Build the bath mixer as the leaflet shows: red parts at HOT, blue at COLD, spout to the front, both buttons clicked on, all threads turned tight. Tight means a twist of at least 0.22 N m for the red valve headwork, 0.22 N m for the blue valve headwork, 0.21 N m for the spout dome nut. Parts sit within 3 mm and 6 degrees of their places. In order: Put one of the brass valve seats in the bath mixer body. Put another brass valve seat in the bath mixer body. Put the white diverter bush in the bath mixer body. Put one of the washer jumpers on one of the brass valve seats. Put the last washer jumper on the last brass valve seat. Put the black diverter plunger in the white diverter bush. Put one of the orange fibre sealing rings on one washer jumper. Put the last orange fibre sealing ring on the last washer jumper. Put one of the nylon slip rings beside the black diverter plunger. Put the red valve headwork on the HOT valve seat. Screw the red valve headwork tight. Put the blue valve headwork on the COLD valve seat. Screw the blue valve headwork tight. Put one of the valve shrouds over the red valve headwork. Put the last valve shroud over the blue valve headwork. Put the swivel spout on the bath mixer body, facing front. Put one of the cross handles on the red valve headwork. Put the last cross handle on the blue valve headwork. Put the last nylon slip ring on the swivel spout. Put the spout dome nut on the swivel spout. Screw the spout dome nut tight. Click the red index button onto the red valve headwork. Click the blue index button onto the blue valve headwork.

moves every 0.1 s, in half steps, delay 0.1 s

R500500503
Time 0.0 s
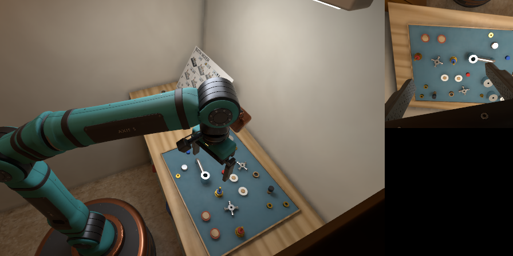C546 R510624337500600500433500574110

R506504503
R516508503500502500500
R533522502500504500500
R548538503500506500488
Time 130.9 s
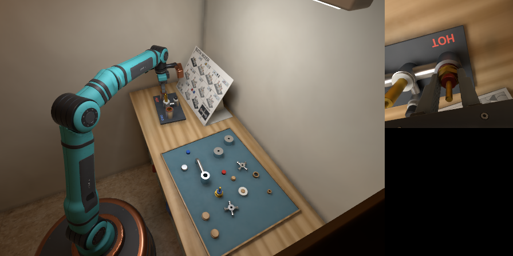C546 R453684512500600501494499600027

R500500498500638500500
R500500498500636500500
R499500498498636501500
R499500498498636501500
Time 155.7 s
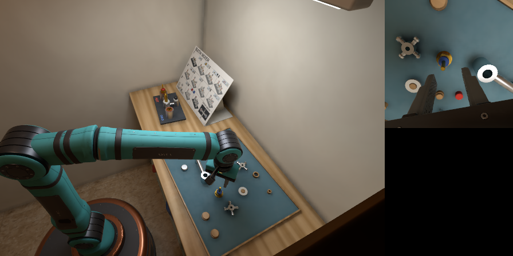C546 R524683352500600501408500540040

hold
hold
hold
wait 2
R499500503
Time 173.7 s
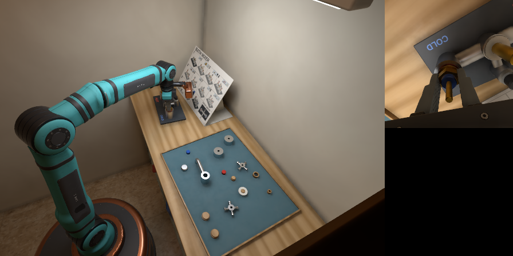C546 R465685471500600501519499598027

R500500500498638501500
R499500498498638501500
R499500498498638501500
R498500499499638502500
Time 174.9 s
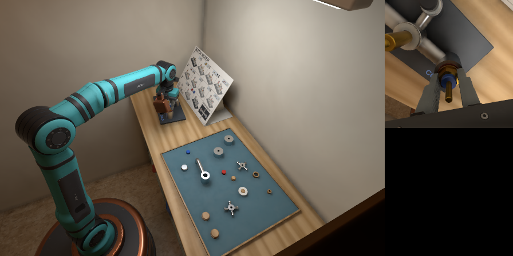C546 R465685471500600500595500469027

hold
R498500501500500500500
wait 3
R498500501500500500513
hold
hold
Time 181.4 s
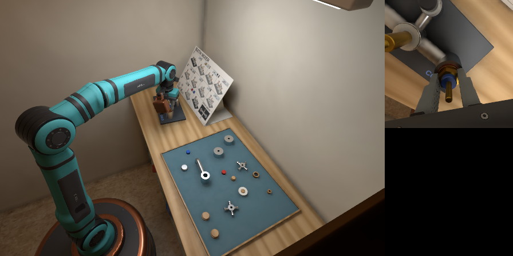C546 R465685471500600500595500469040

hold
R498502501498494501500
R498502501500460500500
R498502501500416500500
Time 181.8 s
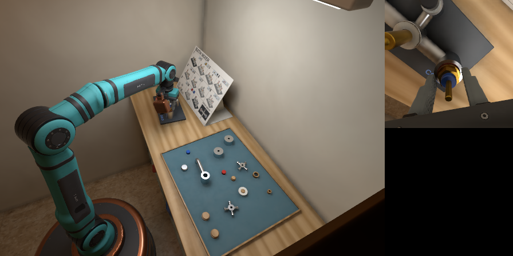C546 R465685471500600500597500475040

R498500500500382500500
R498500500500370500500
R500500502500366498500
R500502500501366498500
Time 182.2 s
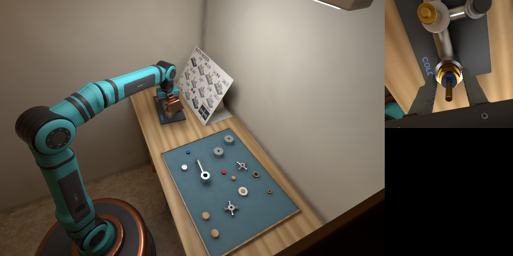C546 R465685471499600500589500546040

R497502501501366498500
R497502500500366500500
R497500500500366500500
R498500501500366500500
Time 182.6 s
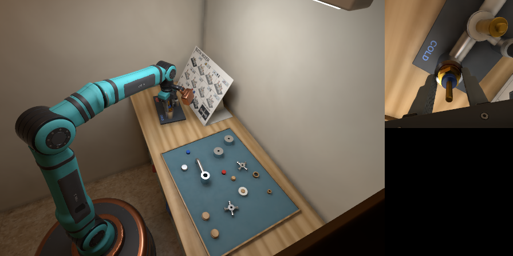C546 R465685471500600500528500596040

R498500501502366499500
R498500500502366500500
R498500500502366498500
R498502499501366498500
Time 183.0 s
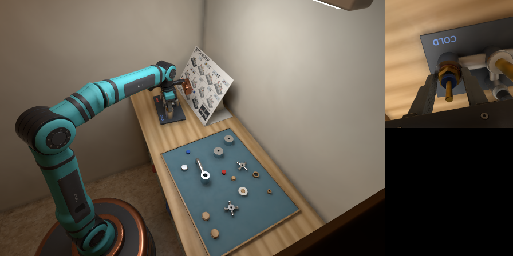C546 R465685471500600500450500586040

R499502502500366500500
R499502501500366500500
R498500501500366500500
R498500501500366500500
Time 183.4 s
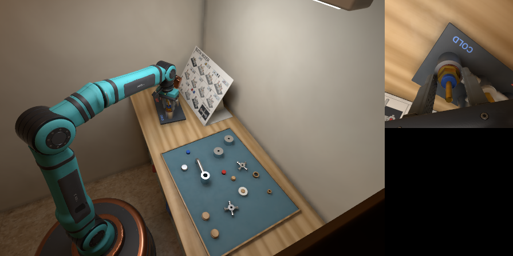C546 R465685471500600500403500523040

R498500500500366500500
R500502500500366500500
R498502500500366500500
R498500499500372500500
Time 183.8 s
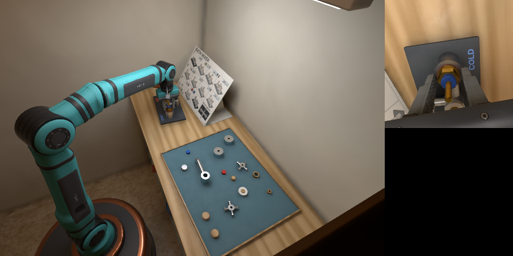C546 R465685471500600500416501446040

R499500502499406502500
R499500501499450501476
hold
hold
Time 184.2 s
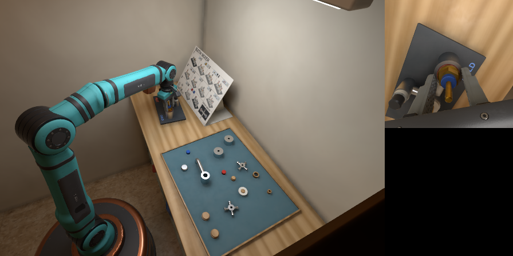C546 R465685471500600500445500416027

hold
R497502499500506500500
R497502499500542500500
R497502499500588500500
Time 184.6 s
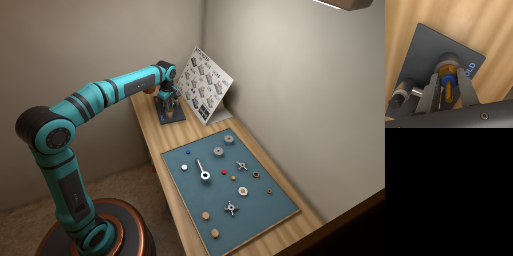C546 R465685471500600500440500420026

R497502500500622500500
R497502500500636500500
R497502501500640500500
R497502501500640500500
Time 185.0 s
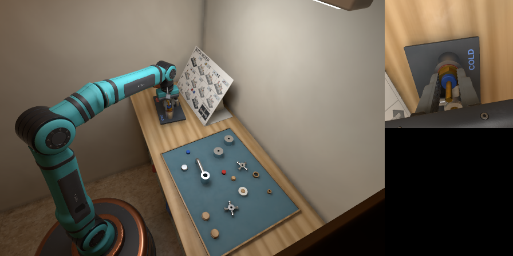C546 R465685471500600500401500484026

R498502500500640500500
R498502500500640500500
R498502501500640500500
R498502501500638500500
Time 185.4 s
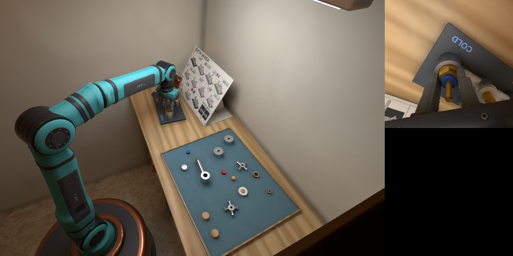C546 R465685471500600500422500563026

R498502501500638500500
R500502500500638500500
R500502500500640500500
R500502500500640500500
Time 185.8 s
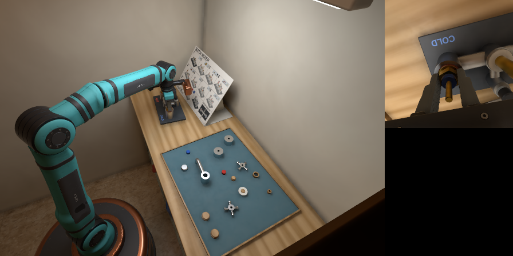C546 R465685471500600500494500600026

R498502500500640500500
R498502500500636500500
R500502500498612501500
R499502498498582501500
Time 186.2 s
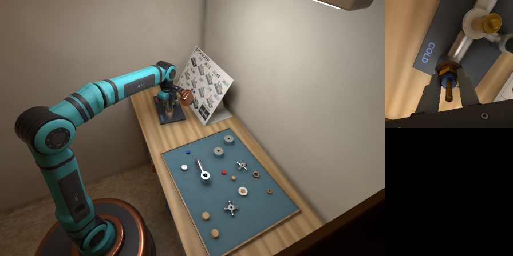C546 R465685471500600501567499574026

R499502499499558501500
R498502499500550500500
R498502499498548499500
R498502499498546499500
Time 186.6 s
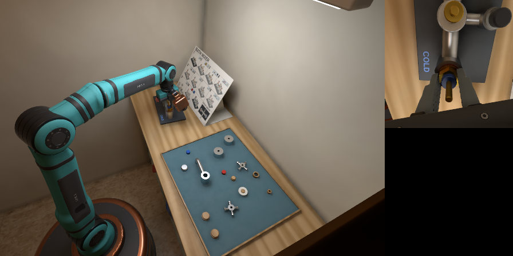C546 R465685471500600501588500547026

R498502499498534499500
R498502499500520500500
hold
hold
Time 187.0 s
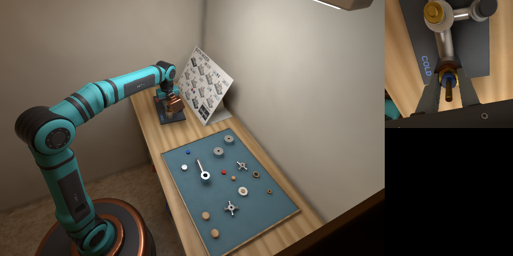C546 R465685471500600501594500534027

hold
R498502499500502500511
hold
hold
hold
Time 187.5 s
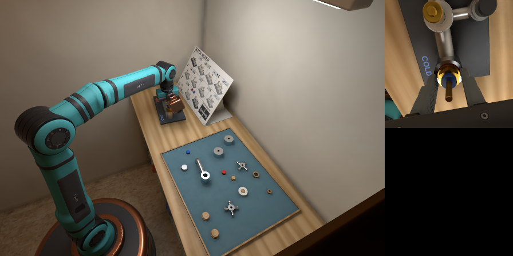C546 R465685470500600501594500533037

R499494502
R499482502
R497460501500498500500
R498436499500494500500
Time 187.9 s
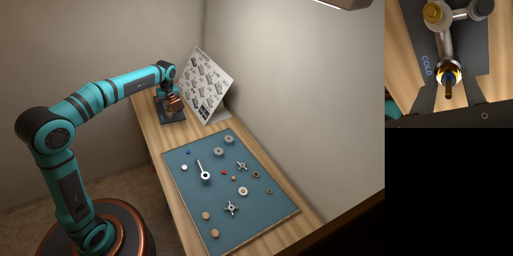C546 R465683471500600501594500533037

R512422491500488500500
R541424475498480499500
R570444456498476499503
R596474443500474500500
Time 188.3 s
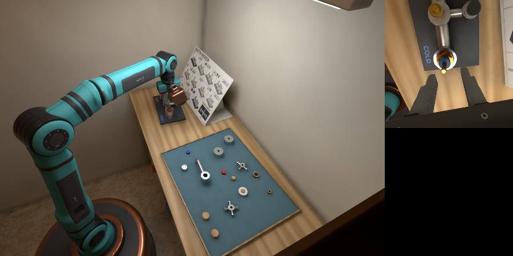C546 R471670467500600500590500543040

R606502435500472500506
R610518431500472500500
R610526432498472499507
R610530430498472499500
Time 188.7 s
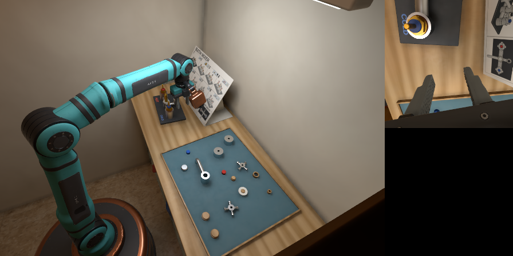C546 R490671456499600500582500557053

R610532433499472497500
R609534432501472498500
R609532432501472498500
R611534431499472499500
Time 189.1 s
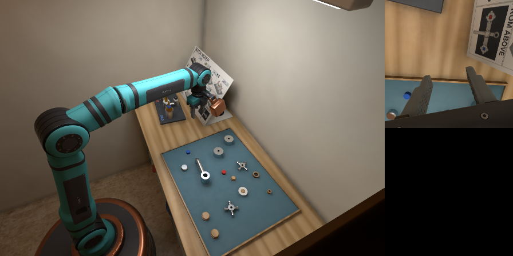C546 R509676444499600501571500570053

R611534432499472499503
R610532433499472499500
R604532434499472498500
R597532439500472497500
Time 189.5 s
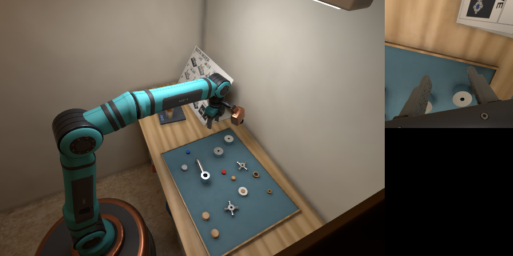C546 R528682432499600500558500581056

R585530447500476497500
R568526458499480498500
R550522467499486498500
R532518480
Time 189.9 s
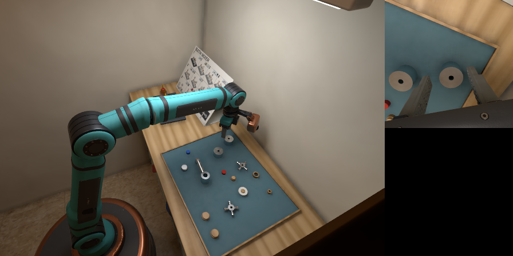C546 R541687424499600500547500588056

R518512488
hold
R500502500
hold
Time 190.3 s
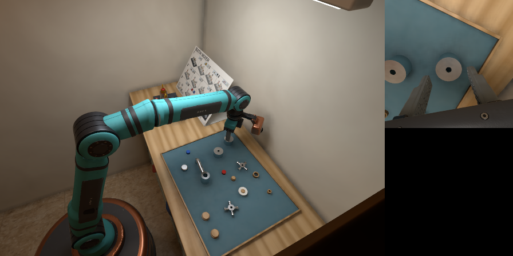C546 R544688422500600500546500589056

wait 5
R496508500
R496520500
R497534499
R498540501
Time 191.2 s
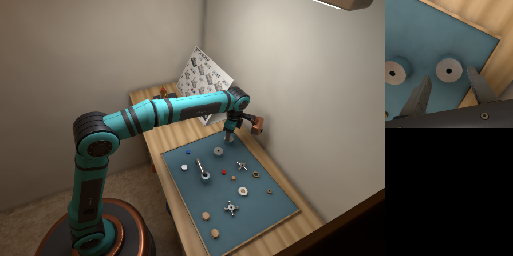C546 R544690422500600500546500589056

R498540501
R498534501
R498524501
R498514501
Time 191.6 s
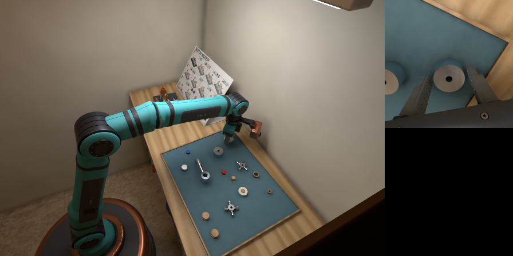C546 R544697422500600500546500589056

hold
R497502499
hold
R497500499500500500477
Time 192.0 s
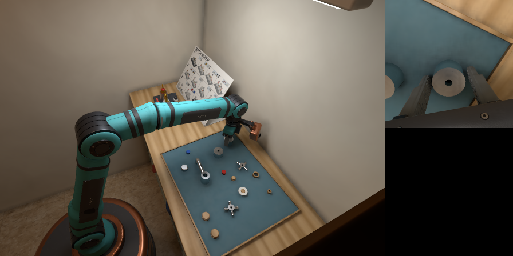C546 R544698422500600500546500589056

hold
hold
hold
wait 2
R496486502
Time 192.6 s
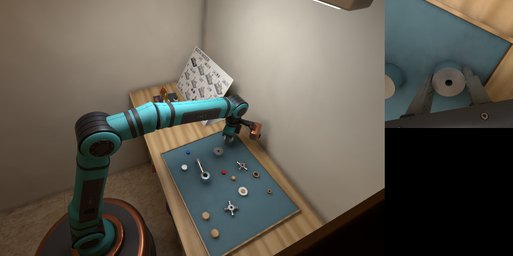C546 R544698422500600500546500589044

R495470503
R482446514
R466430526
R442424548
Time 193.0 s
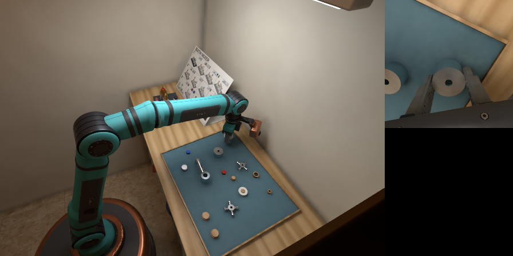C546 R541691424500600500546500589044

R421432566
R406446580
R397460585
R395472588
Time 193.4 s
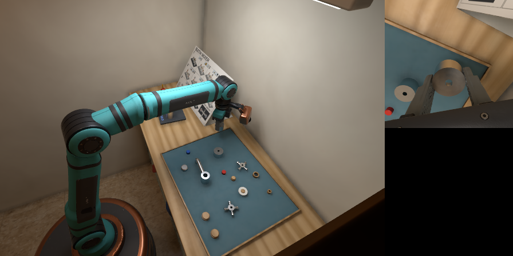C546 R527681437500600500546500589044

R393476589
R394478591
R397480592
R397480592
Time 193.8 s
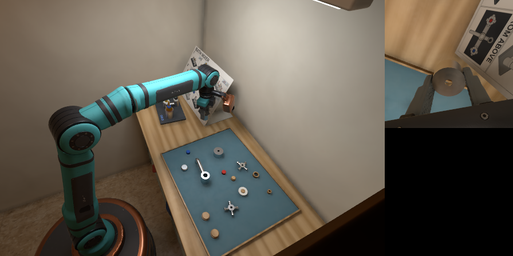C546 R509677452500600500546500589044

R397480593500498500500
R398480595500486500500
R400480599500474500500
R402482599501462502500
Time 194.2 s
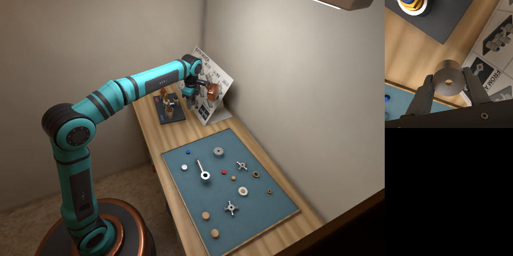C546 R492673468501600499540500592044

R402482601501456502500
R405482601501452502500
R405480603501450502500
R408480604502450500500
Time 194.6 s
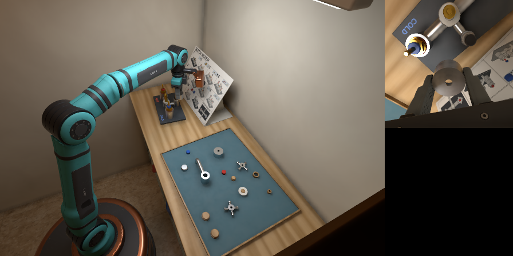C546 R476670486500600499514501599044

R409482603502452500500
R414484597502452500500
R421488589500452502500
R434494575500460502500
